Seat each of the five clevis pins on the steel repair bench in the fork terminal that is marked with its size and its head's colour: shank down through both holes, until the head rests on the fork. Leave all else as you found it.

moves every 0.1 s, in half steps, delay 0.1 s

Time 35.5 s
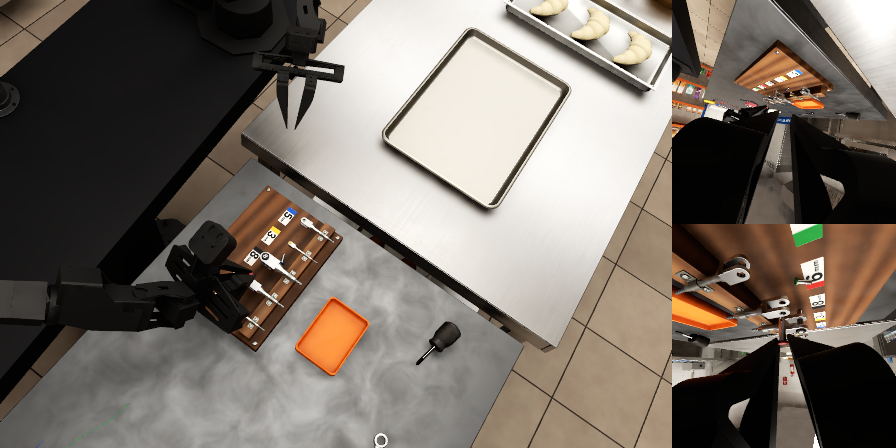C564 R495711326562563546428522566008 L506698385494556417600497491012

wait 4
R500496497501500499500
R500498497501498499500
hold
hold
R501500499
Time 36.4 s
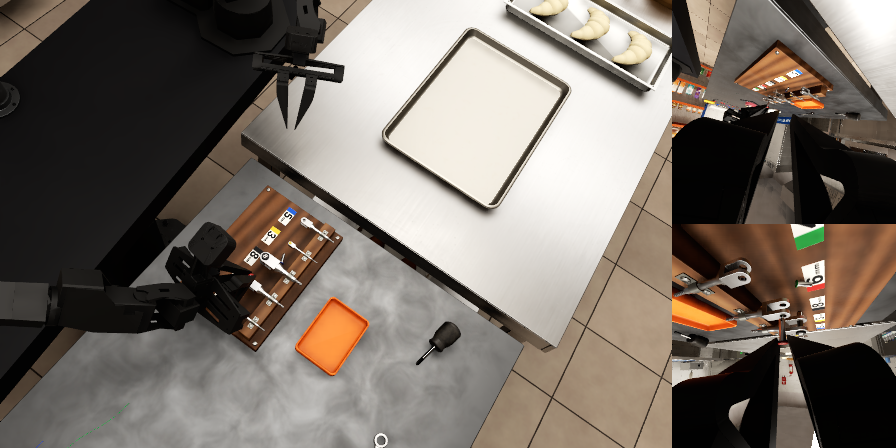C564 R495712326562563547428522565008 L506698385494556417600497491012

R501502499
hold
hold
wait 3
R504472499500500494500
R507448499502500490500
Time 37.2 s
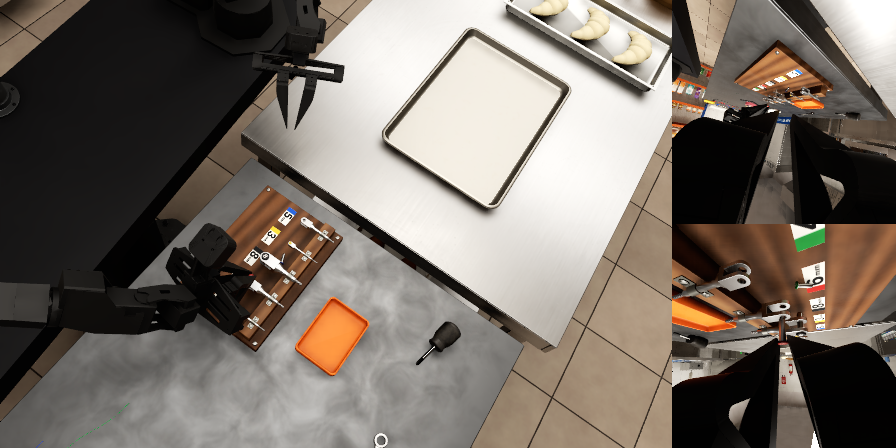C564 R495712326562563547427522565008 L506698385494556417600497491012

R503440503502504490500
R497436508502506490500
R498442510
R498460507500500492500
R500488500500498497500
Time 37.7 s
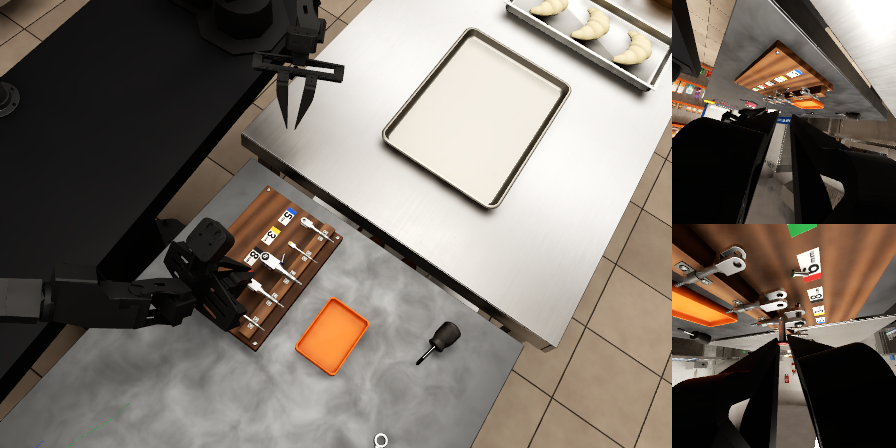C564 R494709327563562546429522567008 L506698385494556417600497491012

R503506492500498500500
R503510492
R504510493501500501500
hold
R501498499
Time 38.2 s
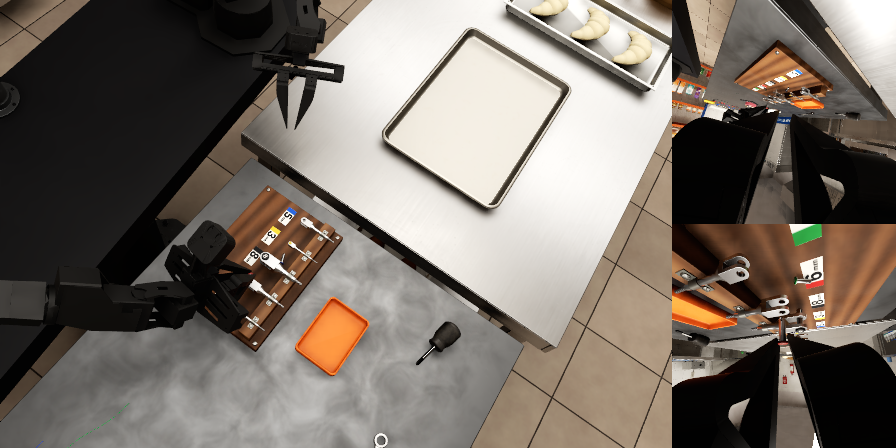C564 R495711326562563547428522566008 L506698385494556417600497491012

hold
hold
R501492499
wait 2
R501494499
R502498496
R502500496
R502504496
hold
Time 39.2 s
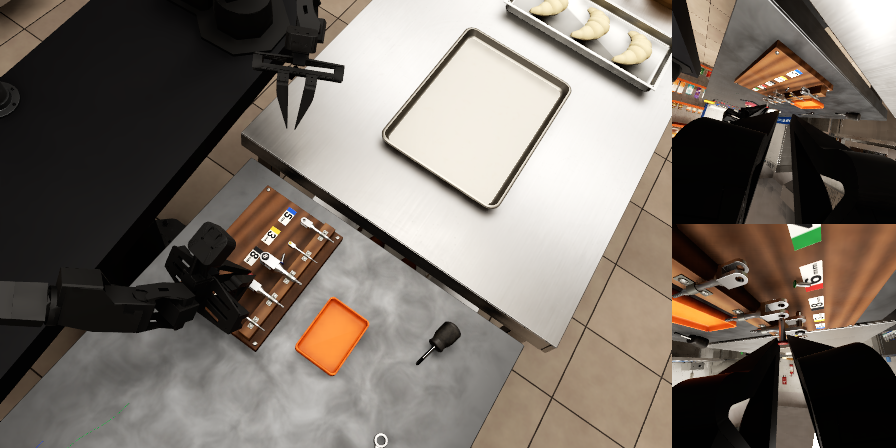C564 R495712326562563547428522566008 L506698385494556417600497491012

hold
hold
hold
hold
R503500497499500499506
R502504496
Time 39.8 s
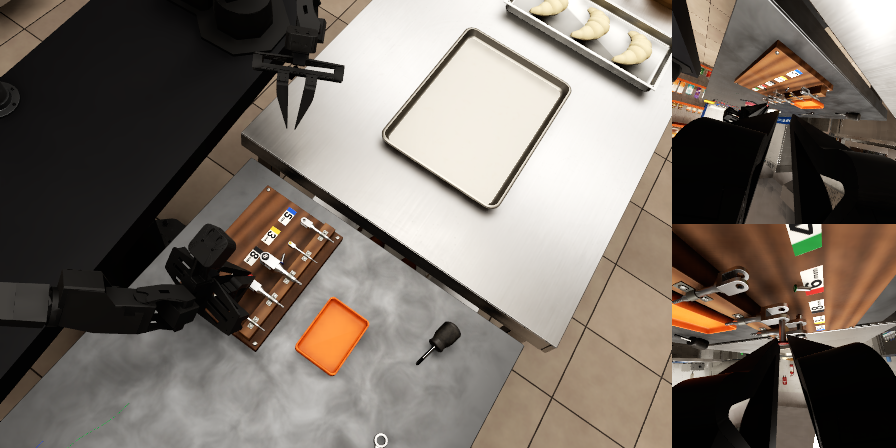C564 R495713326562563547428521566008 L506698385494556417600497491012

R502508496
R502510496
R502510496
R502510496
hold
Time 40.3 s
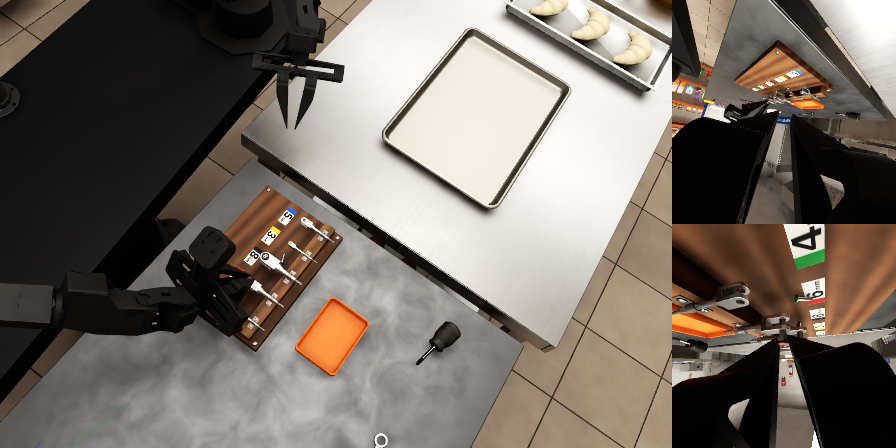C564 R494715326561563547427522565009 L506698385494556417600497491012

R502502496501502499500
hold
hold
hold
R500502494500502500510
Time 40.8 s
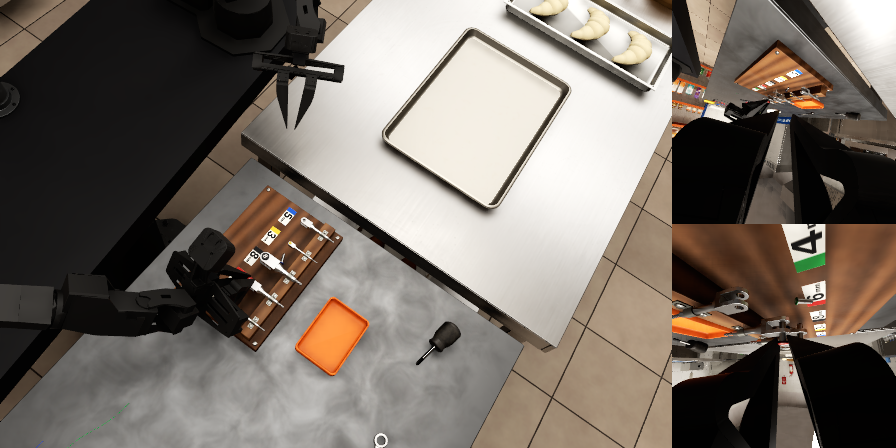C564 R494716326562563547428522565008 L506698385494556417600497491012

R500502494500502500508
hold
hold
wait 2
R496488501516504523500
R491476503533512549497
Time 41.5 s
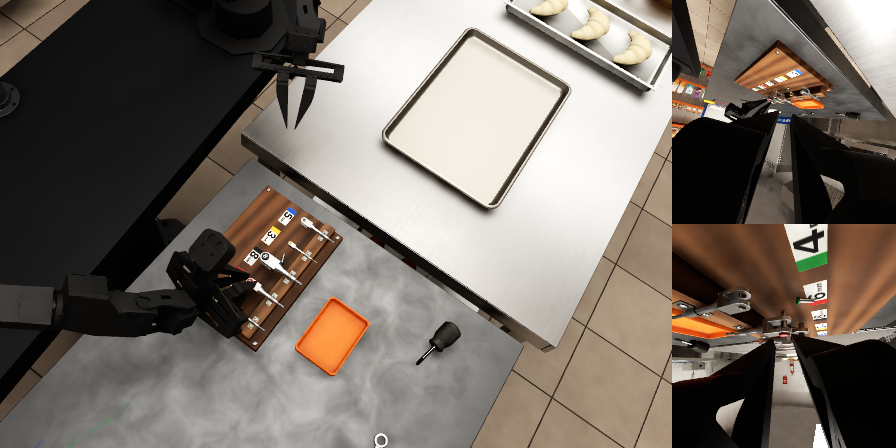C564 R495716326562563547428521566016 L506698385495556417600497491012

R489476503537526579500
R490476504528538593500
R490486504509554596500
R493492504491568592500
R494492506474582580500
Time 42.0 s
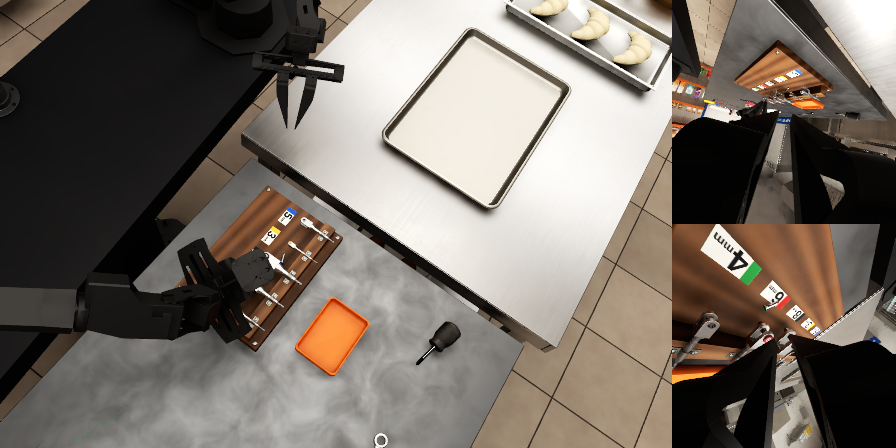C564 R492715326531581549457466584013 L506698385495556417600497491012

R496490507463592566500
R500486506455602546500
R503484503451608530500
R504484502450612512500
R504486502449614496500
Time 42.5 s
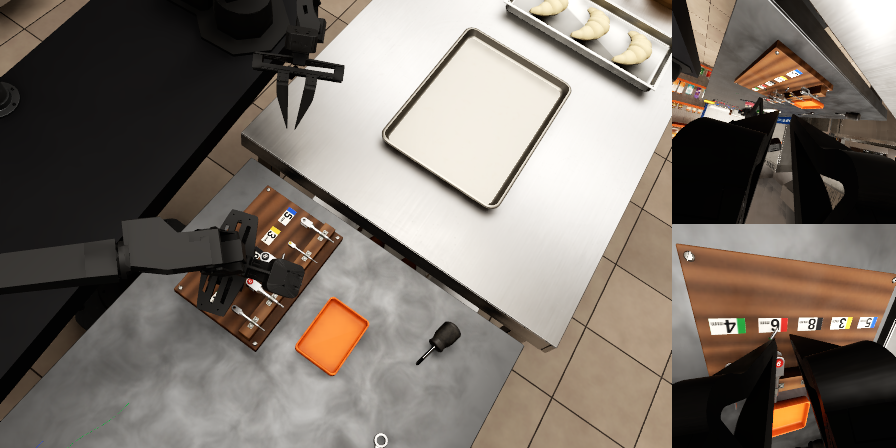C564 R490716327512599509539487591013 L506698385495556417600497491012

R506486500452612482500
R506490500455602474500
R507494499469570477500
R510498496
R511496492
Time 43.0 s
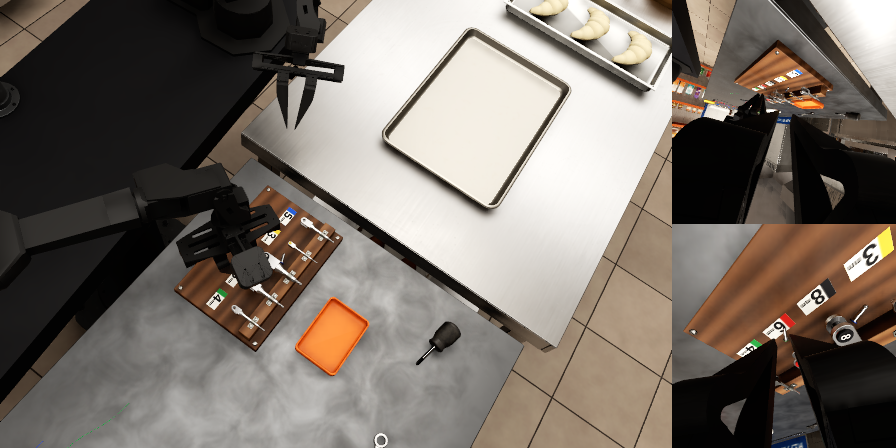C564 R489718328513595470589501545013 L506698385495556417600497491012

R511494492
hold
R507490496500502494500
hold
hold
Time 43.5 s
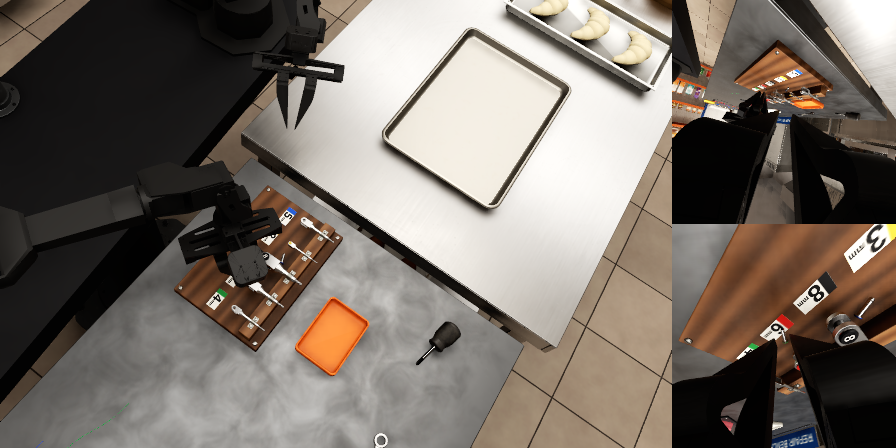C564 R490719327514594469590501543013 L506698385495556417600497491012

hold
R507498490500500497500
R509506483
R510510482
R509510483
R506506489
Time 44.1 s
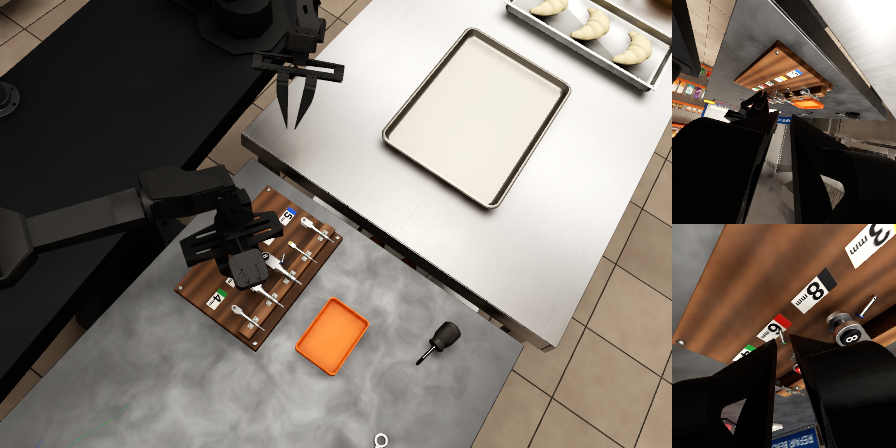C564 R491721326515594469590500543013 L506698385495556417600497491012

R504502493
R504500496
R504500496
hold
hold
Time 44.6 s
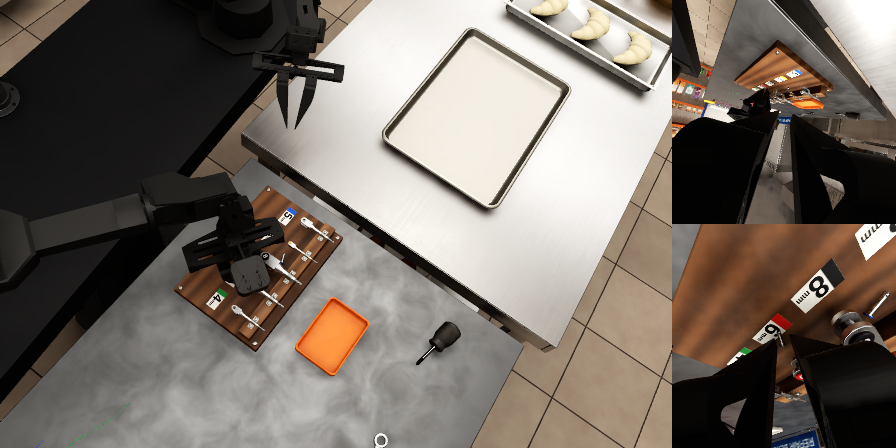C564 R492723325515594469590500543014 L506698385495556417600497491012

R502496496
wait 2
R502496496500500497486
hold
L503480500494500497500
hold
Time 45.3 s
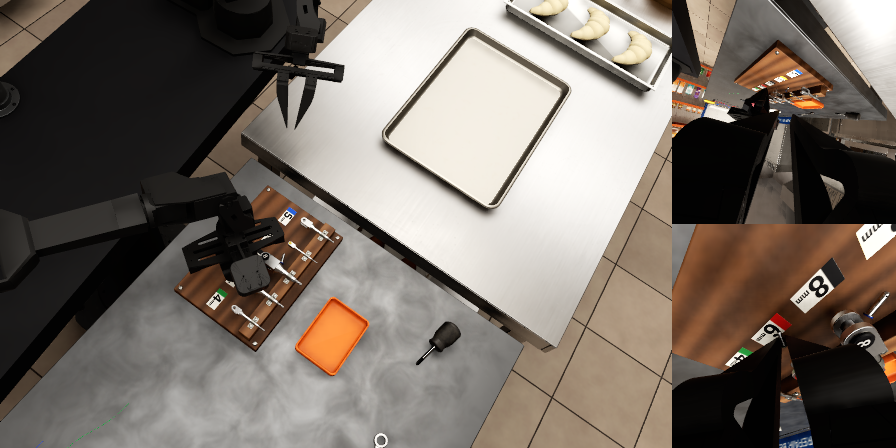C564 R492723325516593468590500544005 L506698385495556417600497491012

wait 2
R498474504502500496500
R495454513503502492500
R487446521504508490500
R474442528506518489500
R461442532507532490500
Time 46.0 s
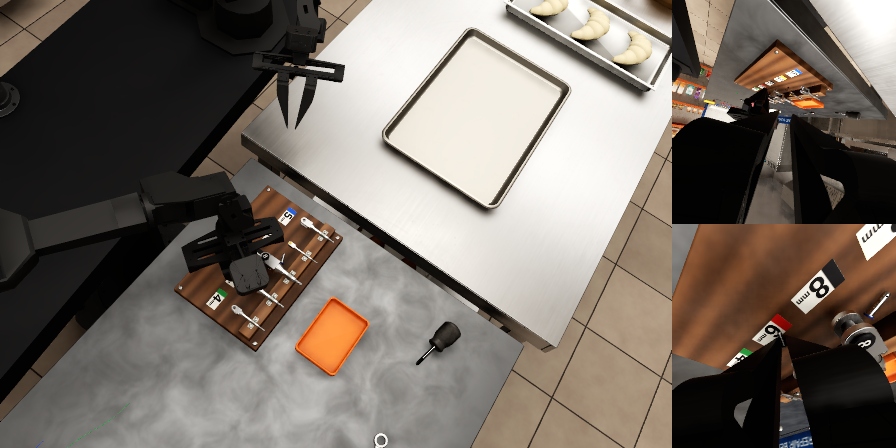C564 R491722326515593468591499541005 L507698385495556417600496491012

R453452526507540490500
R461466518507534493500 L501482499
R477476511
R491480505
R499478501
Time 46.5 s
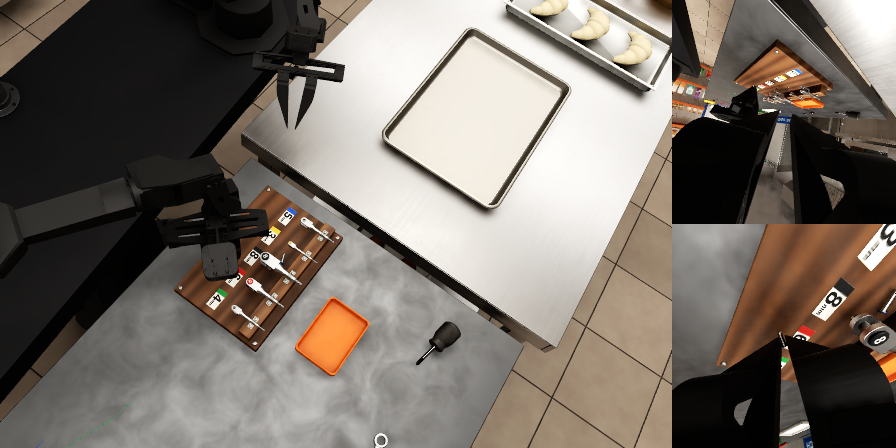C564 R484721330510594467598497521005 L507698385495556417600496491012

R501476501
R503472503
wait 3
R501486501502500496500
R501502501500500497500
R500506500
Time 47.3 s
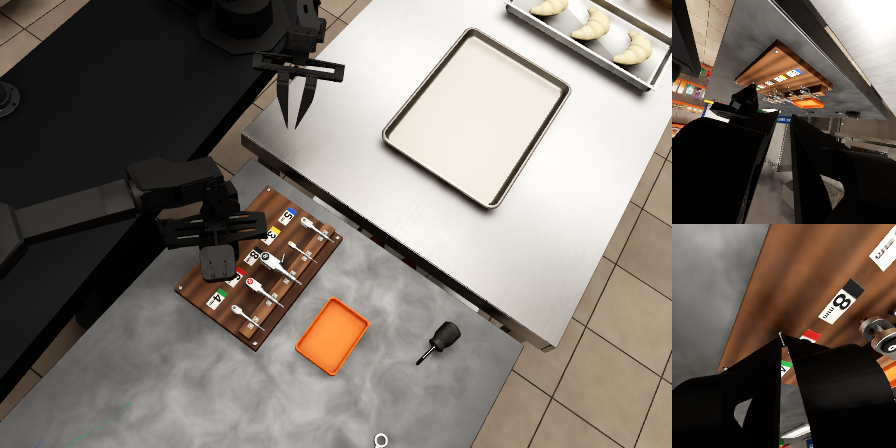C564 R484723330510594467598497521005 L507698385495556417600496491012

hold
R499504501500500500500
hold
hold
R496504501501500501510
R496504501501500501508
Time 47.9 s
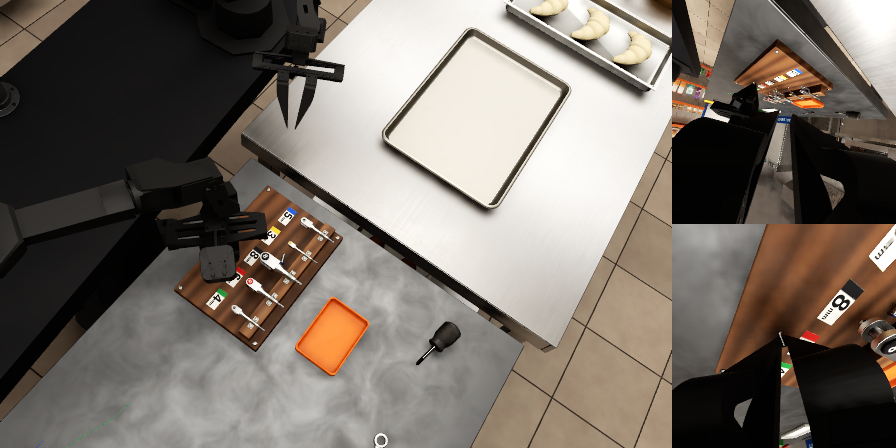C564 R484723330511594467598496521007 L507698385495556417600496491012

hold
R494504500500500503500
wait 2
R499484499525500515500
R501466499552500525500
R503448497586498532500
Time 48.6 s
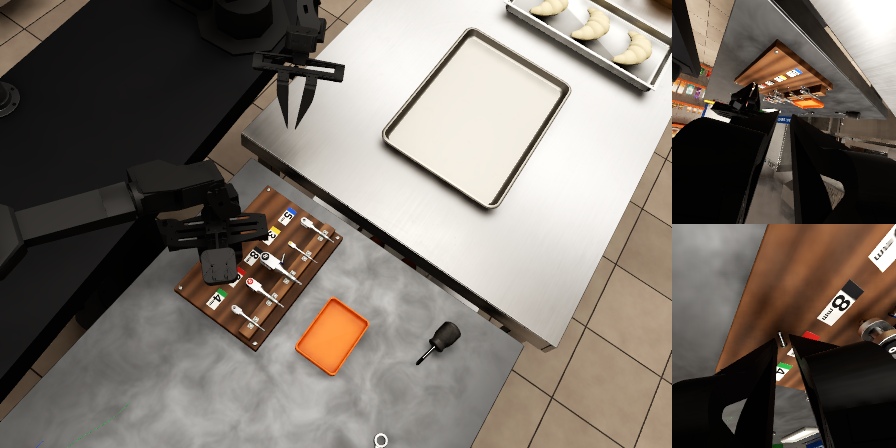C564 R483723330504597476597501522013 L507698385495556417600496491012

R507438496607500525500
R507450496619502514500
R503460500617504504500
R500468506586506495500
R500474508
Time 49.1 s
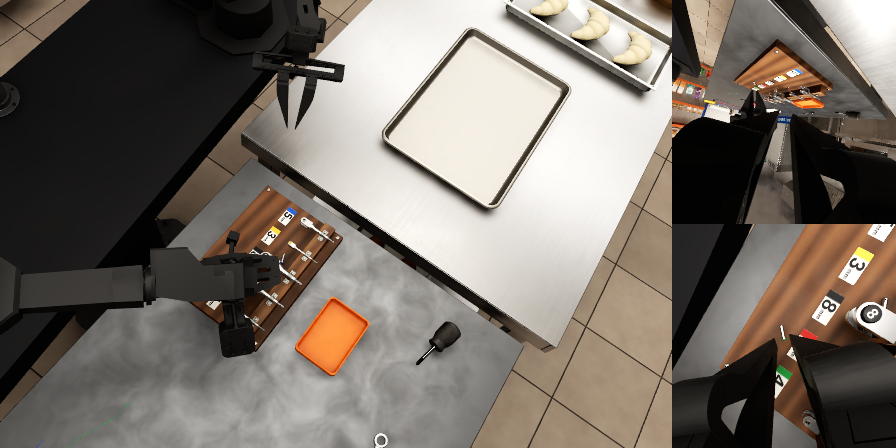C564 R483722328488588545597501524013 L507698385495556417600496491012

R501472513523504492500
R500470514
R501468510
hold
hold
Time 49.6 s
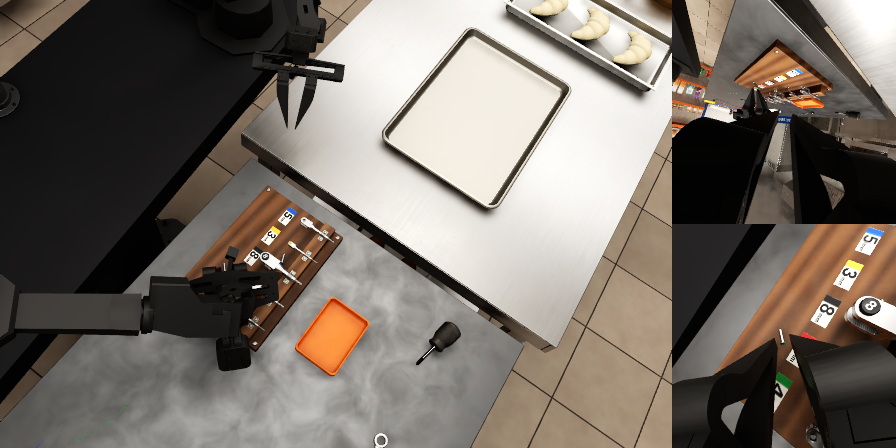C564 R483723329489584553597499522013 L507698385495556417600496491012

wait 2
R501470507
R498474510
R498476510
R498478510
R500486508502498493500
R500496506502500496500
